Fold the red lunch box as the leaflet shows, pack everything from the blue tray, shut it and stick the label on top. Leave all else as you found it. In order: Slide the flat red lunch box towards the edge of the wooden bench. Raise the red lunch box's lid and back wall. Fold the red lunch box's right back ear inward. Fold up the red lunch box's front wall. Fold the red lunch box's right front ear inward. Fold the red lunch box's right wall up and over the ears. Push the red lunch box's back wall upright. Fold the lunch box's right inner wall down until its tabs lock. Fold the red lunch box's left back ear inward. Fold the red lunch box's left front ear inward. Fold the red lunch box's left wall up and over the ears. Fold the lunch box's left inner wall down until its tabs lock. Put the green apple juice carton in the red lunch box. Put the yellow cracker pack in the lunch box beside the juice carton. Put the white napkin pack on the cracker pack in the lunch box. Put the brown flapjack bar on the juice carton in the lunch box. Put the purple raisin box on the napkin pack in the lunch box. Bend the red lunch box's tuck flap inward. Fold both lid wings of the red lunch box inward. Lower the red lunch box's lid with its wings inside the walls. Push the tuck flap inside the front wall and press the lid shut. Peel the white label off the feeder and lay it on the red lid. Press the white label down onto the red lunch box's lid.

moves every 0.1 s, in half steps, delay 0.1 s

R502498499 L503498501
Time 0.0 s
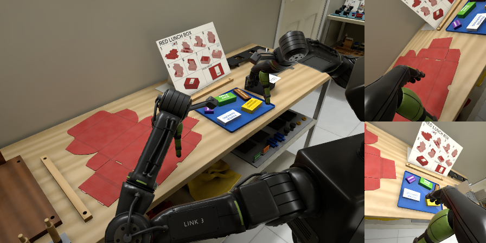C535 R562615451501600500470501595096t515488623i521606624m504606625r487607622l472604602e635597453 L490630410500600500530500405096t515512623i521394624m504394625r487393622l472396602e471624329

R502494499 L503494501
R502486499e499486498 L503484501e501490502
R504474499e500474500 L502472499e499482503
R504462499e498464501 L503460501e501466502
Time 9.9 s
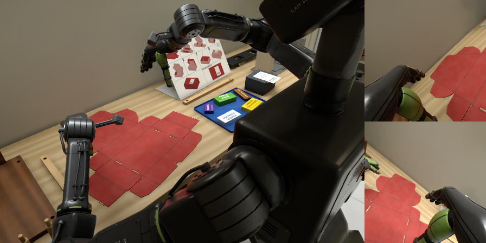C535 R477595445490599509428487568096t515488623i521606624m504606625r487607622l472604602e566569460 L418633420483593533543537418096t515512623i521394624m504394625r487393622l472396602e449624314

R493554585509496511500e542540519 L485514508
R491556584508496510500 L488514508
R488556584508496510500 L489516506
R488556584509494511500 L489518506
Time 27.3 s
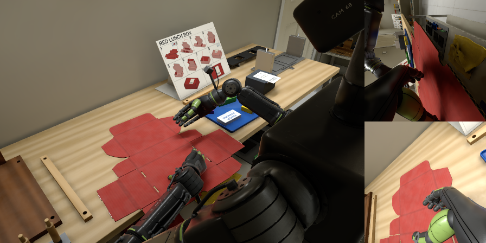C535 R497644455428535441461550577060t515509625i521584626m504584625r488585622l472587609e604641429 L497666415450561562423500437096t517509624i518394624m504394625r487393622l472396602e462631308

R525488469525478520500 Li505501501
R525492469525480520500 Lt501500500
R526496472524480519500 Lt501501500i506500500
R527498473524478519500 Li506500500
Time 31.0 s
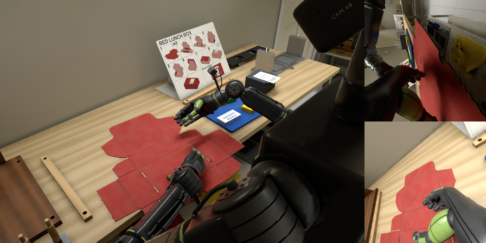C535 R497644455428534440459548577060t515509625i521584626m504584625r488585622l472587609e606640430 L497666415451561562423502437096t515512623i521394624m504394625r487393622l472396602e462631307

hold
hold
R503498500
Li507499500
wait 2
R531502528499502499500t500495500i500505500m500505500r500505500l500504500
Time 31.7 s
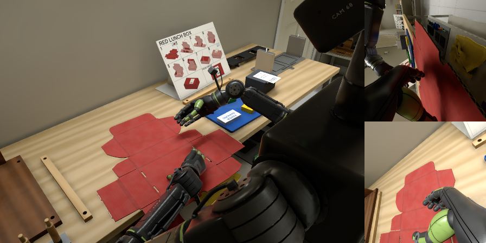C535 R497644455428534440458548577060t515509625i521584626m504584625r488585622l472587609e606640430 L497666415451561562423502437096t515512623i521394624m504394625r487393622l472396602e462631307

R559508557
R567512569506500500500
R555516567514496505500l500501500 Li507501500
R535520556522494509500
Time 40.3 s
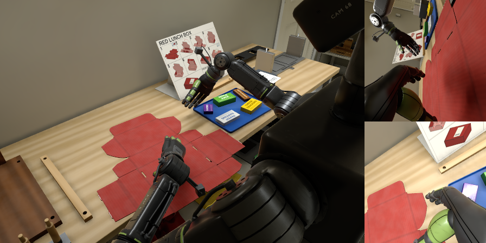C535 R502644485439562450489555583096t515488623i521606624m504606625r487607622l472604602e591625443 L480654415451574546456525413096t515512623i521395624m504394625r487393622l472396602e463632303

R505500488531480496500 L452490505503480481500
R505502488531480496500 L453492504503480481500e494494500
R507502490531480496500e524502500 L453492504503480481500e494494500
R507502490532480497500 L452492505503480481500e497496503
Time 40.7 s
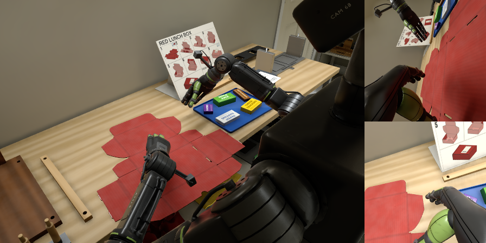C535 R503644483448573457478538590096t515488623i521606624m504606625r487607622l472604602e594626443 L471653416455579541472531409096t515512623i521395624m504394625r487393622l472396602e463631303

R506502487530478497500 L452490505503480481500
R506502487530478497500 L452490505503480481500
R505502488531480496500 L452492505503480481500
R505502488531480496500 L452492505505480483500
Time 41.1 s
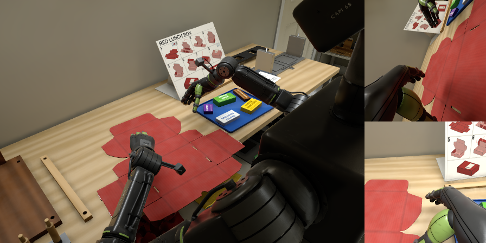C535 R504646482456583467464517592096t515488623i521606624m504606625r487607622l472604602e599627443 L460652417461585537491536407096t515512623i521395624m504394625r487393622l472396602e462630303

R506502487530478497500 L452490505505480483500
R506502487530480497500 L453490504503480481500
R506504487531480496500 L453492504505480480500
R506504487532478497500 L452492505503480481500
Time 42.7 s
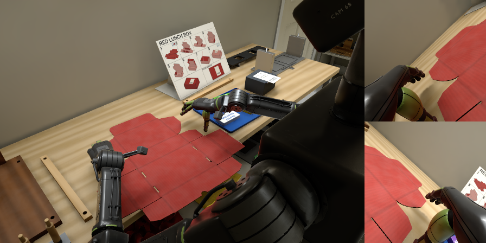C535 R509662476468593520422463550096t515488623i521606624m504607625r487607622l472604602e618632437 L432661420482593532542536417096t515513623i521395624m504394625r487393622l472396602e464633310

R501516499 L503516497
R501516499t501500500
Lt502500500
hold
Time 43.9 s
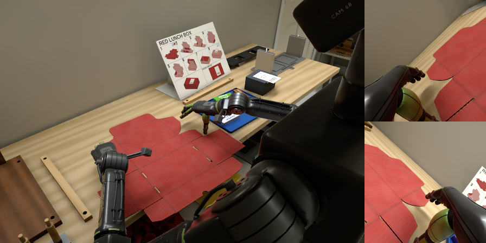C535 R509663472469593519421463550096t514489623i521606624m504607625r487607622l472604602e618633436 L436661418482593531542535416096t514508624i521395624m504394625r487393622l472396602e465634308

R508500485t505497499 L523506466t505507498
L511506483t504508497
Lt504507497
Rt504498499 Lt504507497
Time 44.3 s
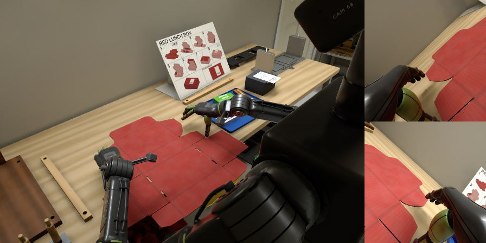C535 R511663470468593520422463550096t517487623i521606624m504607625r487607622l472604602e620634435 L439661412482593531542536417096t517511623i521395624m504394625r487393622l472396602e466634302

Lt501505498
Rt503500500 Lt499504498
Rt503500500 Lt502502499
Rt503501500 Lt499502499
hold
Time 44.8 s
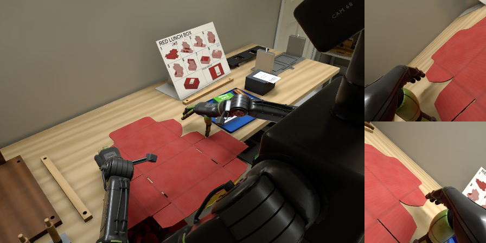C535 R511663470469593520422463550096t518487622i521606624m504607625r487607622l472604602e620634435 L439661413482593531542536417096t517513621i521395624m504394625r487393622l472396602e466634302

Rt504502500 Lt501502499
Rt503502500 Lt501501499
Rt502503500 Lt500501499
Rt500504501 Lt499501500
R500494503t498520504i500489501m500488500r500488500l500491505 L500500497t497500500
R500482508t497518503e502488513 L499496499t502500500
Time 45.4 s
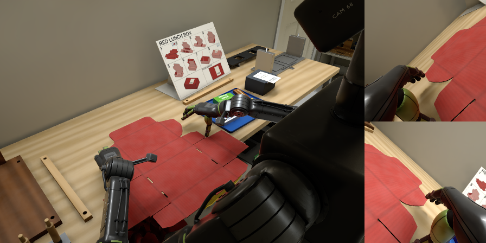C535 R511663470469593519422463550096t518489622i521605624m504606625r487606622l472604602e620634435 L439661412482593531542536417096t517513621i521395624m504394625r487393622l472396602e466634302

R501462511496504502500i500487500m500489499r500489500l500491504 L496488499t502499500
R502444507487510502500t499505499i500489500m500488500r500489500l500491503 L496474499t501499501
R500446506479514502500t500498500i500497500m500498500r500493500l500495502 L501464499t495499502
R499462507472518504500t501516499i500489500m500493500r500493500l500494501 L507458498500502503500t497500502
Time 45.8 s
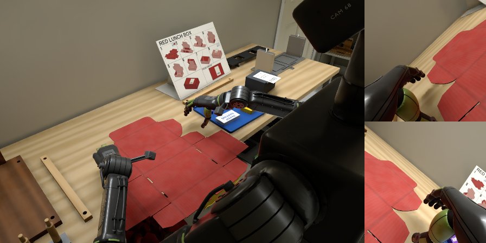C535 R510654472469594513426467558067t515507625i521588625m504589625r488588622l472590609e618630439 L439657413482593531542536417096t516512622i521395624m504394625r487393622l472396602e464633302

R499476507469520504500t500503500i500499500m500499500 L517460499499504504500t499500501
R499484507469520504500t501517498i500491500m500494500 L528472499495508506500
R498486509472520504500t499494500i500501500m500497500 L538488500492510509500
R498488509472522504500 L541498500492512512500
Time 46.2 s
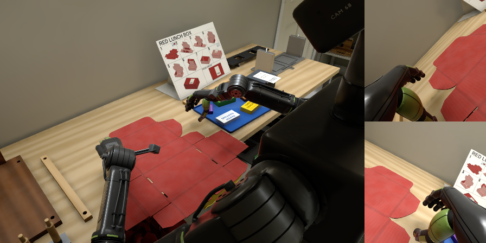C535 R510650474466594497437480575050t516518624i521581626m504585625r488585622l472586609e614630440 L444651412479593529536535413096t515512623i521395624m504394625r487393622l472396602e463632303

R499488507469522504500 L544502499493512510500
R499488507469520504500 L542502498493510510500
R499490507469520504500 L542504498493510510500
R499490507470520503500 L541504500493512510500
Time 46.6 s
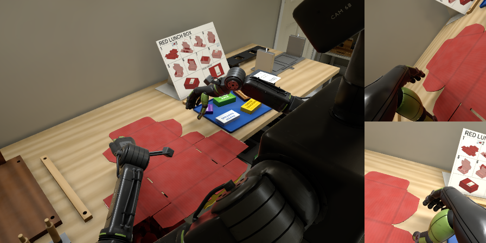C535 R509648475462591482449495586060t514509625i521584625m504584625r488585622l472586609e610630440 L452652412474593526527533410096t515512623i521395624m504394625r487393622l472396602e464633303

R499492507470520503500 L542504498492512509500
R499492507470520503500 L542502498493512510500
R499492507469520504500 L541502500493510510500
R500492506471520506500 L541502500492510512500
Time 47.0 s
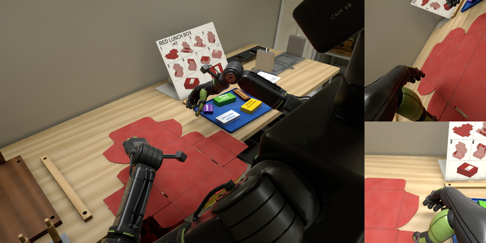C535 R508646476455583467464517592060t514509625i521584625m504584625r488585622l472586609e604630441 L462654412469592523515529406096t515512623i521395624m504394625r487393622l472396602e465634306

R500492506472522504500 L542502498491512510500
R499492507470522503500 L542502498492512509500
R499492507469520504500 L540502498493510510500
R499494507469520504500 L540504498493510510500
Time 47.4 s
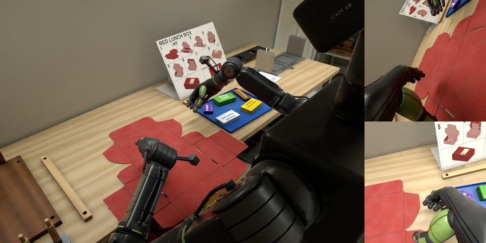C535 R508645478448574458477535591060t514509625i521584625m504584625r488585622l472586609e602630441 L469655412464591521507525403096t515512623i521395624m504394625r487393622l472396602e466635308

R500494506469520504500 L542504498493512510500
R499492504470520503500 L542504498493512510500
R497492506472520504500 L542504498493510510500
R497496506472520504500 L542502498492510509500
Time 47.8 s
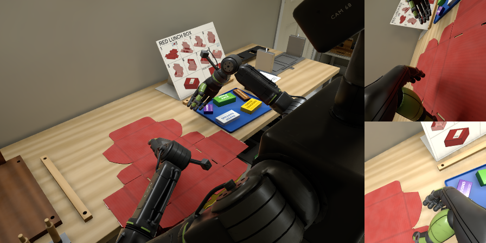C535 R507643479439562451489555583060t514509625i521584625m504584625r488585622l472586609e598629441 L478656412459589519496520402096t515512623i521395624m504394625r487393622l472396602e467636311

R497498506469520504500 L541502497491512510500
R499496507469520504500 L541504497492512512500e504498522
R499496507470520503500 L542504498493510510500
R496496507470520503500 L541502500493510510500
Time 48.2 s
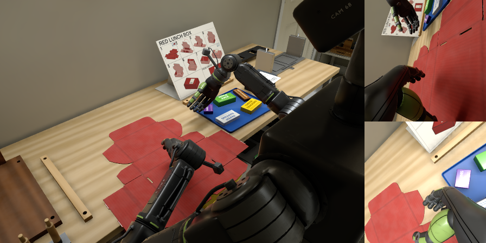C535 R506643481429548448499572569060t514509625i521584625m504584625r488585622l472586609e595629440 L487657412453586518487513402096t515512623i521395624m504394625r487393622l472396602e469637316

R495500506469520504500 L542504498492512509500
R496502507471522506500 L541504497493512510500
R489516515475518504500 L541504497493510510500
R477538528482514502500 L541502497493510510500
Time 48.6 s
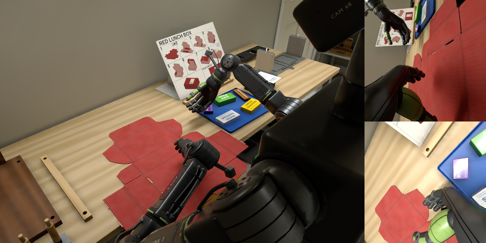C535 R504644484419533451507587549060t514509625i521584625m504584625r488585622l472586609e590629440 L497658412447583517477505403096t515512623i521395624m504394625r487393622l472396602e472638322

R476540527489508501500 L531502499493508507500
R488522513494504500500
hold
R501496496 L501498496
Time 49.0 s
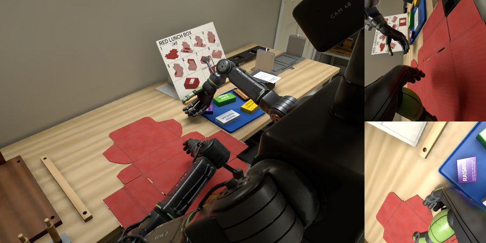C535 R501650488417530453508590543060t514509625i521584625m504584625r488585622l472586609e586627440 L501659412445582516474501404096t515512623i521395624m504394625r487393622l472396602e474639325

hold
R497508494 L501512499
R494528492 L501536499
R494536489500498500500 L500546497
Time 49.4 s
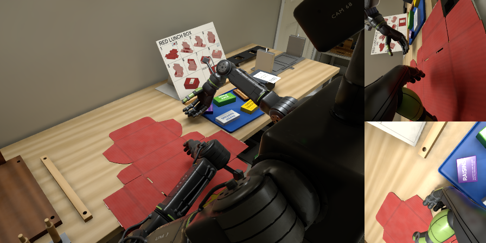C535 R500651487417530453508590543060t514509625i521584625m504584625r488585622l472586609e586627440 L501661412445582516474502404096t515512623i521395624m504394625r487393622l472396602e474639325

R498528493 L500534497
R500514497 L501514496504500504500
R501506499 L503508494510500509500
L503506494515500513500
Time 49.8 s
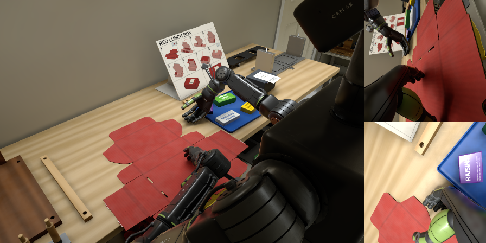C535 R500657486418530452508590543060t514509625i521584625m504584625r488585622l472586609e586629439 L501666412443579520473505404096t512513623i520394624m504394625r487393622l472396602e476642321

L502504491516500515500t503499501
L501504490519500515500t504499501
L501504490519500515500t505499501i501501501
L501504493515500511500t506499501
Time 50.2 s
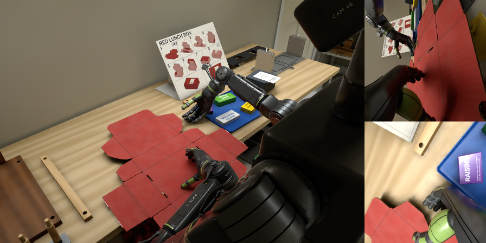C535 R500657486418530452508590543060t514509625i521584625m504584625r488585622l472586609e586629439 L502666411434569529473514405096t512512623i521394624m504394625r487393622l472396602e478644317

hold
Lt507500501i501502500
Lt508499501i501502500
Lt509499501
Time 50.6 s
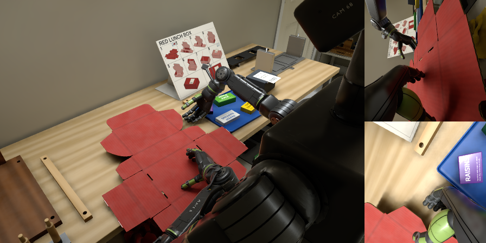C535 R500657486418530452508590543060t514509625i521584625m504584625r488585622l472586609e586629439 L502666411433567531472516405096t512513623i521395624m504394625r487393622l472396602e479645316

Li500503501
Lt510499501i500504501
R498496496 Li500506502
Lt510499501i500506502
L498504496501500499500t510498501i500507502
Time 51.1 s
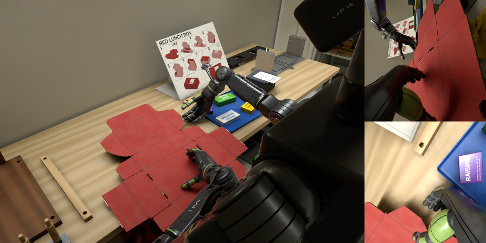C535 R500657486418530452508590543060t514509625i521584625m504584625r488585622l472586609e586629439 L502666411432567531472516405096t513513623i521397625m504394625r487393622l472396602e479645316

Lt511498501i500507502
hold
R496498496 Lt511498501i501505501
R478498480
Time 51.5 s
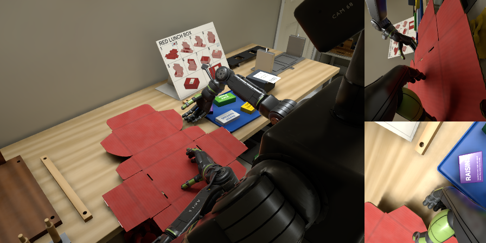C535 R500657486418530452508590543060t514509625i521584625m504584625r488585622l472586609e586629438 L502666411433567532471516406096t514513623i520401626m504394625r487393622l472396602e478644316

R457498464 Lt511498501i501504501
R447498454 Li501503501
R450496454
R466492461504498501500 L497506497495498493500t511498501
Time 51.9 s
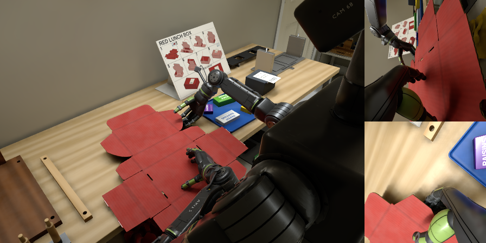C535 R491657478418530452508590544060t514509625i521584625m504584625r488585622l472586609e582630436 L502666411432567532471516406096t514513623i521402626m504394625r487393622l472396602e478644316

R481486467510494504500 L496508502487498488500t512498501i501502500e489490515
R497480473513492506500 L494508503479498481500i501502500
R504478474515490508500 L494510503476500478500
R507478477516488509500e527514497 L494512500480506487500t510497501i502501500
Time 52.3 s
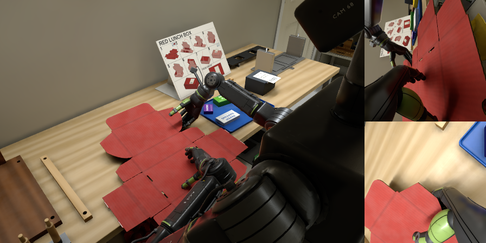C535 R488654472419531451503586550061t514509625i521585625m504584625r488585622l472586609e581633433 L501666412439576524472509404096t517513623i519403626m504394625r487393622l472396602e477642319

R507482474516488509500 L494514500487514496500
R510482471516488509500i500498500 L494516497495524506500t506496501
R511484473515488511500 L497518494501532511500t503495501i504500501
R510484474515486511500i500497500 L497520494503534514500i505500501
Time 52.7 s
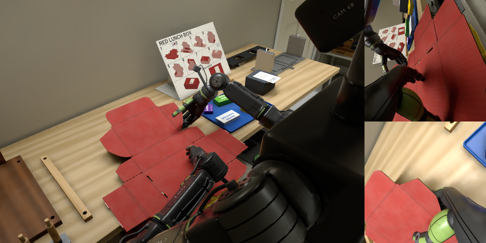C535 R490650466421532447491579561061t514509625i521586625m504584625r488585622l472586609e588638431 L501665413443576531457504410096t523515622i516404626m504394625r487393622l472396602e471638318

R510484474516486509500 L497520494502536515500t500494502i506501501
R512486475517488511500 L496520496502536515500t500494502i507502501
R512486475517488511500i500497500 L494522495502536515500t499493502i508502501
R511484473516488509500l500499501 L494522495502538515500t499493502i509501501
